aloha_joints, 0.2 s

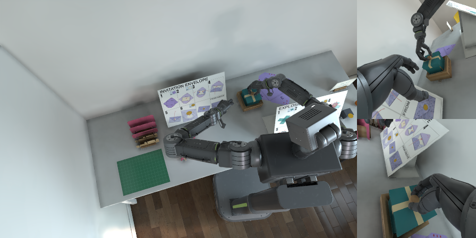R joints 43 21 -57 70 70 -53 -23, 546 -32 132, -14 10 -98, 57 83 0, 15, tips 12 24 104, 20 50 105, 5 53 105, -8 36 47, -19 35 43. L joints 41 66 -82 116 3 -10 56, 438 151 192, 28 -30 -91, -62 67 -41, 56, tips 13 -5 104, 20 -74 105, 5 -74 105, -8 -33 55, -18 -33 50. Torso joints 875. Base. Camera -131 428 1556, 36 2 -93, -9 -99 -5
[0.713, 1.159, -1.423, 2.032, 0.046, -0.168, 0.969, 0.70, 0.013, -0.005, 0.104, 0.020, -0.074, 0.105, 0.005, -0.074, 0.105, -0.008, -0.033, 0.055, -0.018, -0.033, 0.050, 0.757, 0.370, -1.002, 1.219, 1.217, -0.918, -0.406, 0.19, 0.012, 0.024, 0.104, 0.020, 0.050, 0.105, 0.005, 0.053, 0.105, -0.008, 0.036, 0.047, -0.019, 0.035, 0.043, 0.875, 0.000, 0.000, 0.000]

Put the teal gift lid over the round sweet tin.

[0.713, 1.159, -1.423, 2.032, 0.046, -0.167, 0.969, 0.70, 0.013, -0.005, 0.104, 0.020, -0.074, 0.105, 0.005, -0.073, 0.105, -0.008, -0.033, 0.055, -0.018, -0.033, 0.050, 0.771, 0.352, -0.985, 1.149, 1.268, -0.930, -0.470, 0.00, 0.014, 0.043, 0.098, 0.018, 0.042, 0.102, 0.005, 0.043, 0.100, -0.008, 0.036, 0.047, -0.018, 0.035, 0.043, 0.875, 0.000, 0.000, 0.000]
